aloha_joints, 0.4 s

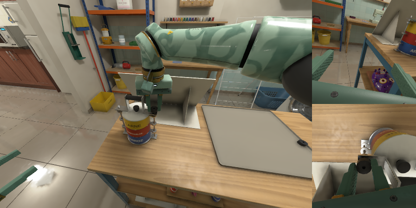R joints 132 -14 -104 62 -90 104 -164, 497 124 191, 0 -1 -100, -38 92 0, 27. L joints -42 4 69 118 -63 72 -107, 222 503 76, 99 -15 -7, -15 -99 -2, 110. Torso joints 202. Base. Head 18 38. Camera 211 26 446, 75 24 -62, 30 -95 0
[-0.734, 0.072, 1.209, 2.058, -1.093, 1.254, -1.867, 1.00, 2.296, -0.242, -1.819, 1.076, -1.569, 1.811, -2.864, 0.24, 0.202, 0.000, 0.000, 0.000, 0.306, 0.668]

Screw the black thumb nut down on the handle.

[-0.734, 0.072, 1.210, 2.058, -1.093, 1.255, -1.868, 1.00, 2.297, -0.236, -1.817, 1.091, -1.569, 1.800, -2.064, 0.00, 0.202, 0.000, 0.000, 0.000, 0.305, 0.668]
